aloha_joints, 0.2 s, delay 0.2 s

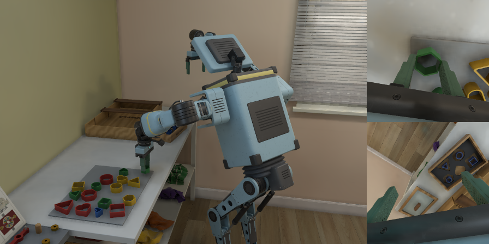R joints 145 3 -71 73 -67 116 -100, 432 20 411, 0 0 -100, 0 100 0, 110. L joints 93 131 -93 131 88 -64 33, 158 556 45, -1 0 -100, -56 83 0, 40. Torso joints 399. Base. Camera -1164 1330 841, 75 -57 -35, -60 -80 1
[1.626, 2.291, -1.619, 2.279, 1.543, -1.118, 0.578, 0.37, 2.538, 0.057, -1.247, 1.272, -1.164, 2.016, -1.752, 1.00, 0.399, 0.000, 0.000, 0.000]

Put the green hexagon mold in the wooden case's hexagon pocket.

[1.624, 2.271, -1.426, 2.345, 1.636, -1.256, 0.708, 0.31, 2.538, 0.055, -1.247, 1.268, -1.165, 2.017, -1.755, 1.00, 0.399, 0.000, 0.000, 0.000]
